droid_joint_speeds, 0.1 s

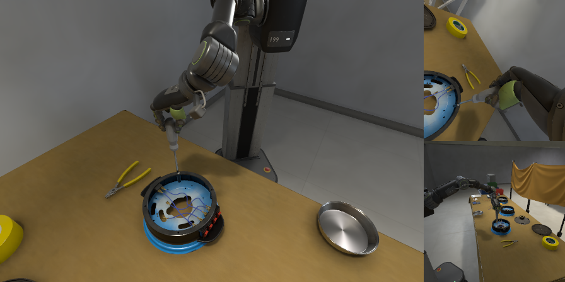R joints 121 22 -6 54 136 83 -71, 482 -451 263, -14 3 -99, -50 -86 4, 18, tips 19 32 113, 25 65 113, 9 66 114, -12 41 61, -26 46 51. Torso joints 832. Camera 909 -435 579, -73 16 -66, 20 98 2

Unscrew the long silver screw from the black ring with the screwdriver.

[-0.01, 0.01, 0.00, -0.05, 0.00, 0.02, -0.03, 0.97, 0.000, 0.000, 0.000, 0.000, 0.000, 0.000, 0.000, 0.000, 0.000, 0.000, 0.000, 0.000, 0.000, 0.000, 0.000, 0.000]
